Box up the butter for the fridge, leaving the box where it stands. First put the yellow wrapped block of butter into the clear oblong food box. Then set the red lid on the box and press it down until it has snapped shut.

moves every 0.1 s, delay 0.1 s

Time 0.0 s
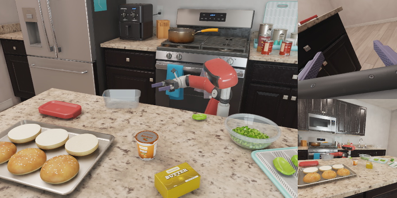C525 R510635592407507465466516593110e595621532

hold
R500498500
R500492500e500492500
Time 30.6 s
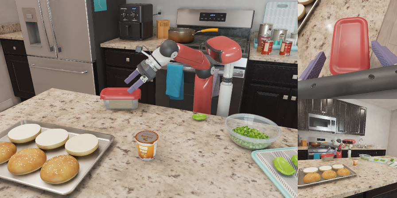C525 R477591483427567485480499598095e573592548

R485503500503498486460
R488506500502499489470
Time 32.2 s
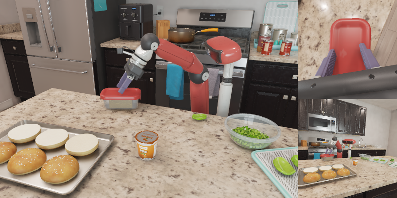C525 R470593483444582487477500597060e563593532

R530473518500500500536
R531476518
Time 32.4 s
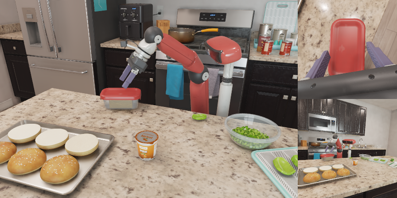C525 R474587486444582487477500597086e563593533

R528480515
R520485512
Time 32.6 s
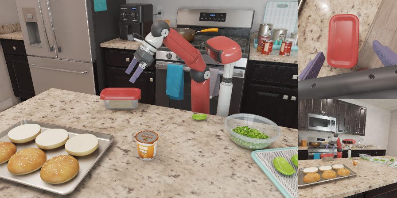C525 R480583489444582487477500597107e566592536

R514490508
R507495504
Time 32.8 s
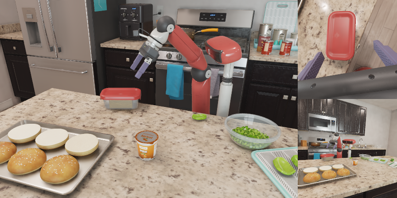C525 R486578492444582487477500597110e567592538

hold
R500500501
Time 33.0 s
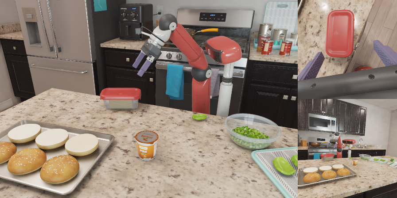C525 R487577493444582487477500597110e567592538

hold
hold
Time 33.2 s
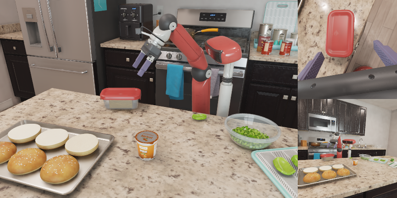C525 R487577493444582487477500597110e567592538

hold
hold
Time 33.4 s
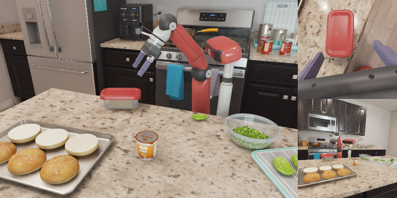C525 R487577493444582487477500597110e567592538

hold
hold
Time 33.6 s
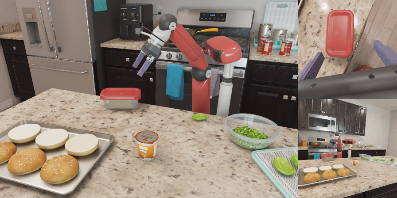C525 R487577493444582487477500597110e567592538

hold
hold
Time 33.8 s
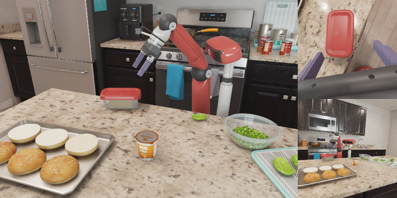C525 R487577493444582487477500597110e567592538

done
